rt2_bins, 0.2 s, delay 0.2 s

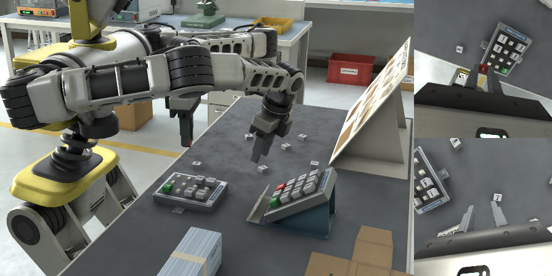R 389 144 70, -26 6 -96, 22 98 0, 36. L 232 65 119, 0 1 -100, 18 -98 -1, 20. Base. Camera 670 -878 588, -35 84 -41, 93 38 -1

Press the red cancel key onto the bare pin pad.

0 128 135 120 129 129 111 171 127 126 114 127 128 124 255 128 128 128
